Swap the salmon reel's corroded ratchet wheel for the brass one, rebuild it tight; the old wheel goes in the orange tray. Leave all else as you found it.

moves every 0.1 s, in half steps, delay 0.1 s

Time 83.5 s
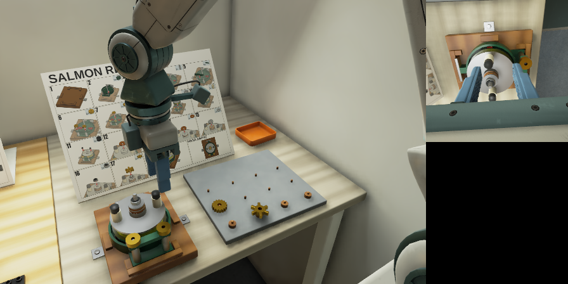C533 R472586352500600500549500413043e535472324

R451514490
R480516496
R494510500
R500506500
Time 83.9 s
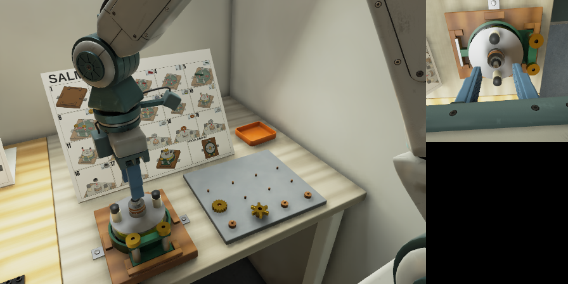C533 R463588351500600500550500413043e527475327

hold
hold
hold
R500504500
R499512502
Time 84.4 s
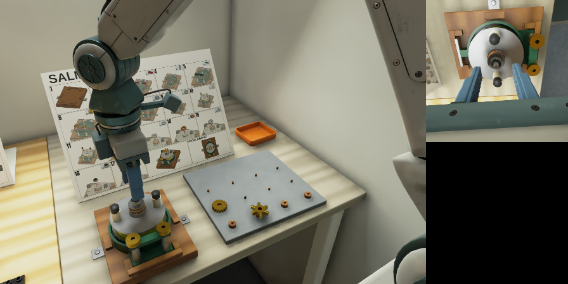C533 R463589351500600500550500413043e527476327

R499528502
R500542500
R502550499
R500548500
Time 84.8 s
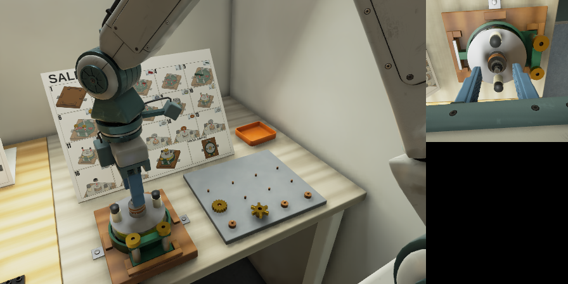C533 R463593351500600500550500413043e525478329

R500536500
R500524500
R500512500
hold
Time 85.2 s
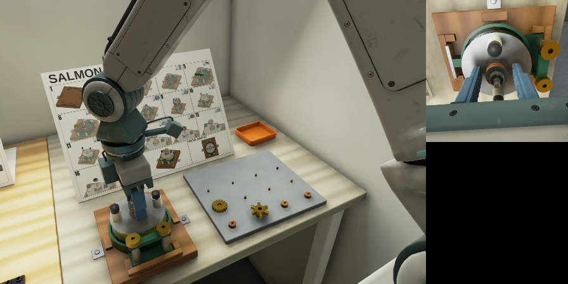C533 R463602351500600500550500413043e522481332

hold
R500498500500500500478
hold
hold
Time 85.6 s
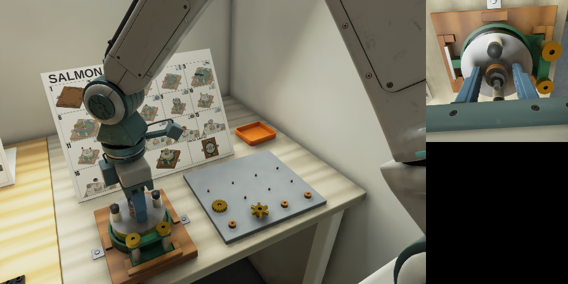C533 R463603351500600500550500413043e521482332

hold
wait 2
R500484500
R500466500
R500444500
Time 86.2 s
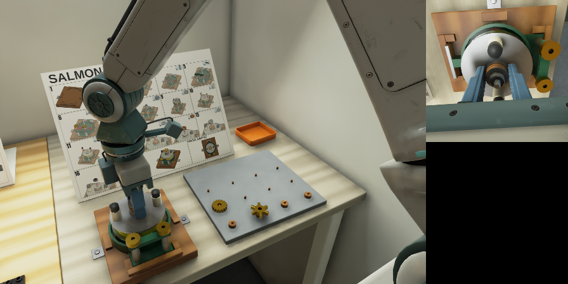C533 R463601351500600500550500413031e522481332

R500428500
R500420500
R502422501
R511438509
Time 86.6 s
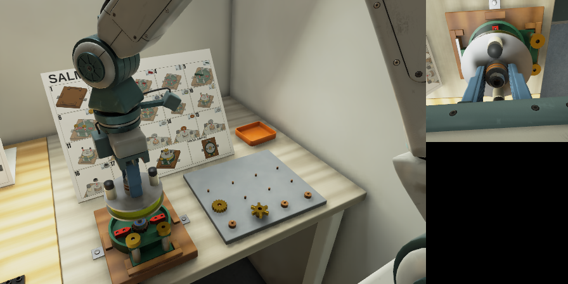C533 R463587351500600500550500413031e527476327

R526454523
R550474539
R570490552
R581506561
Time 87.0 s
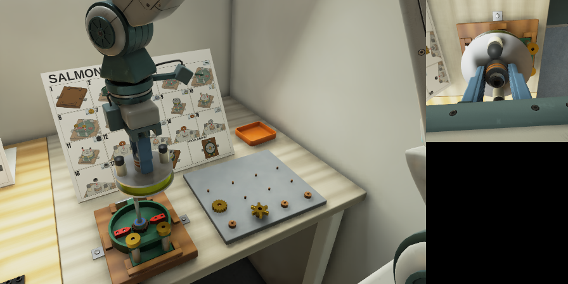C533 R470579356500600500550500413031e534472323

R582514563
R580522563
R579526561
R579534560e535514533
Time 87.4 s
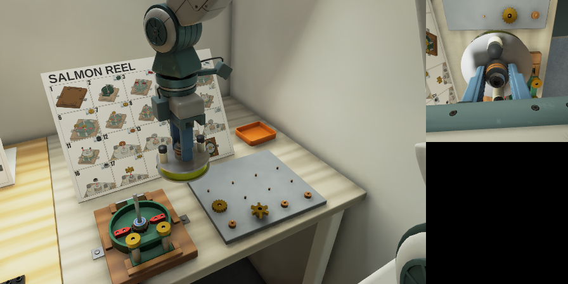C533 R486582369500600500550500413031e541471326

R576538558
R574544557
R569550554
R562558546
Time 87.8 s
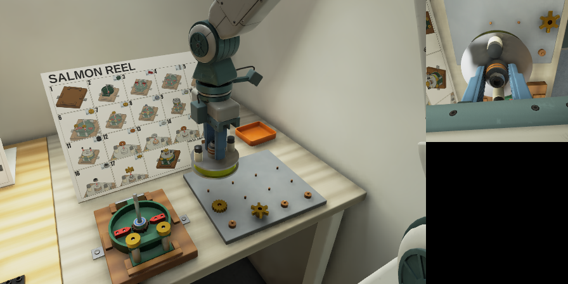C533 R502591382500600500550500413031e548475333

R551560537
R532552524
R516540512
R504524505
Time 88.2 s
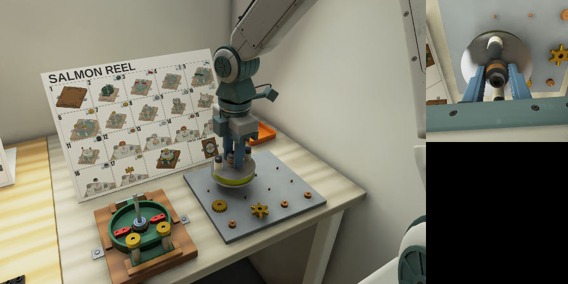C533 R510602388500600500550500413031e551481341

R500512500
hold
hold
R500498500
hold
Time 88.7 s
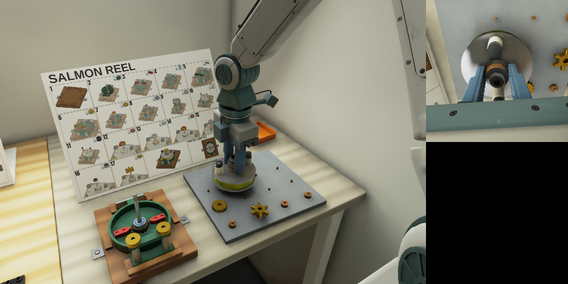C533 R511605389500600500550500413031e550483344

R500500500
R500510500
R500518500
R500522500
R499518498
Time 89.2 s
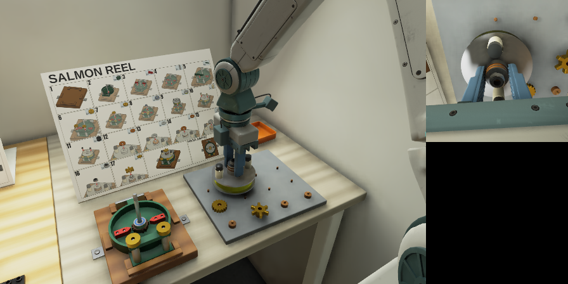C533 R511608389501600500550500413031e550484345

R499510498
R502504499498502501512
hold
R502500499500500500500
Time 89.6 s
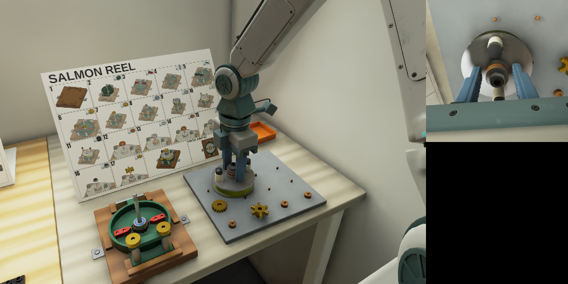C533 R511610389500600500549500413043e549485346

hold
hold
R500500500
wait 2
R500488500
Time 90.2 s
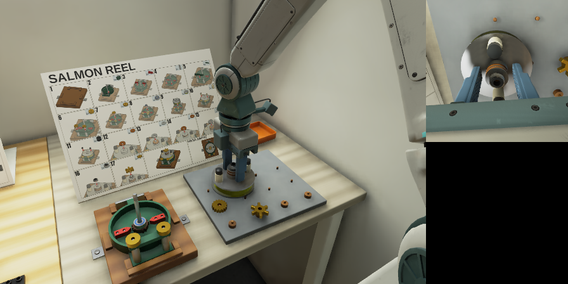C533 R511610389500600500550500413043e549485346

R500476500
R500458500
R498448499501500502491
R486448490
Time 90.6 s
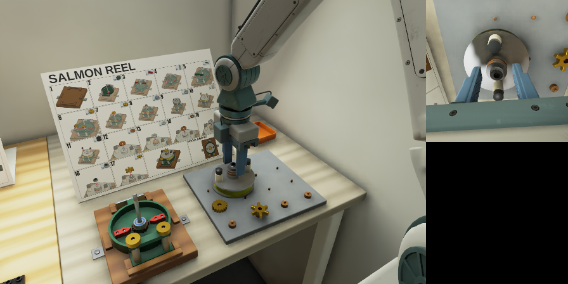C533 R511604389500600500550500413039e550483344

R470456478
R446460460
R429462446
R421464439499500498500
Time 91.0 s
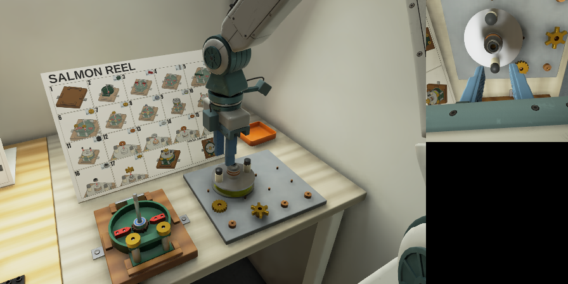C533 R503595383499600500550501413034e549478337

R418468437499502498500
R416472436
R417476433
R415480434
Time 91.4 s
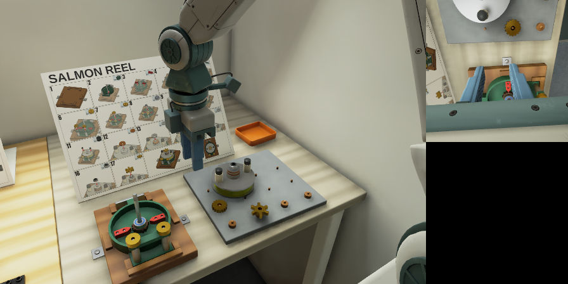C533 R486589370500600500549500413034e541474330

R416484436
R418488437
R426496441
R443506457
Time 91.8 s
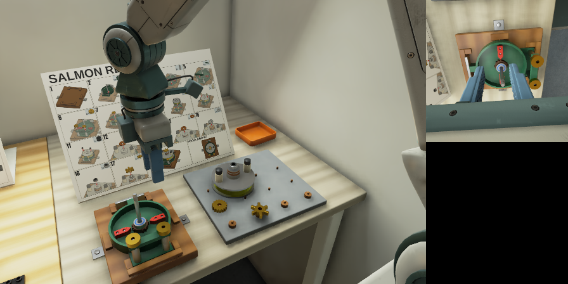C533 R469586356500600500549500413034e533474326

R465514473500502500500
R484516488
R494512495
hold
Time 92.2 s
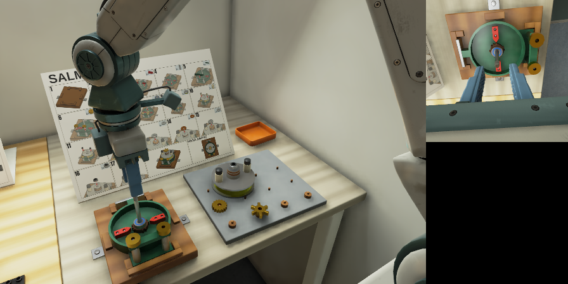C533 R463588351500600500548500412034e527475326

hold
hold
R500514500
R500532500
R500556500
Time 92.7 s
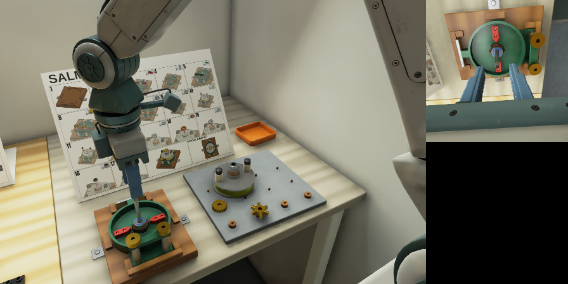C533 R463590351500600500548500412034e526476327

R502568499
R502574499
R499570498
R500556500
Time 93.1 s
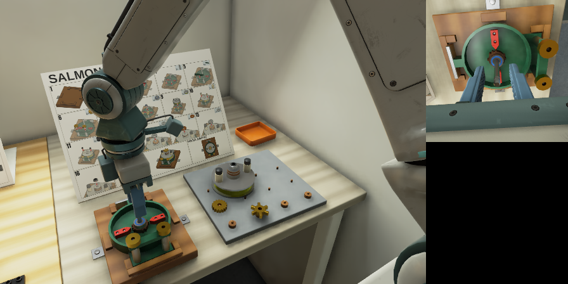C533 R463603351500600500548500412034e521481332

R500538500
R500518500
hold
hold
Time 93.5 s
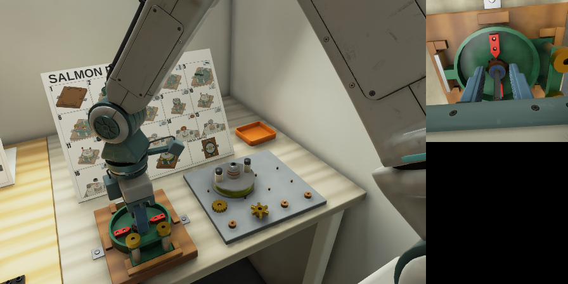C533 R463611351500600500548500412034e517486335

R502498499500500500478
hold
hold
R500500500
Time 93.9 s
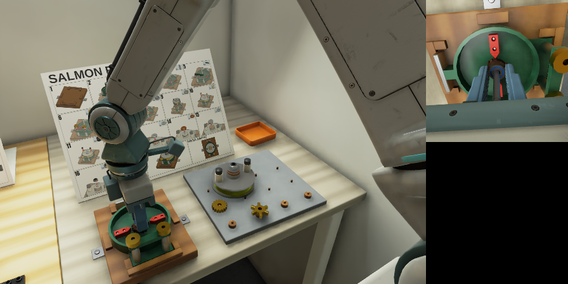C533 R463611351500600500548500412023e517486335

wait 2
R500490500
R500478500
R500460500
R500446500
R500438500
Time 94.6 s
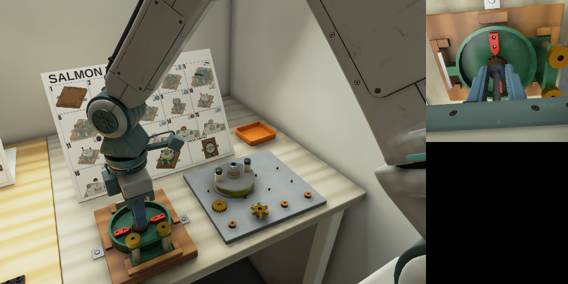C533 R463607351500600500548500412023e519483333

R500436500
R500436500
R502438501
R516448504e537478483
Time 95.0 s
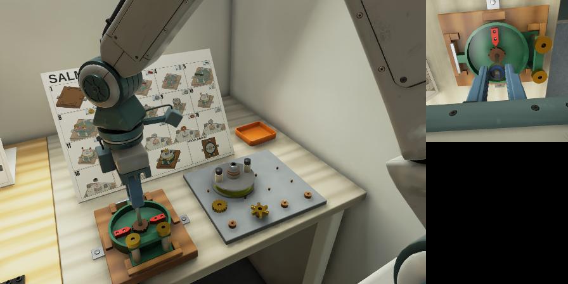C533 R463594351500600500548500412023e525478328

R535462504
R567484507
R590502508
R603522508
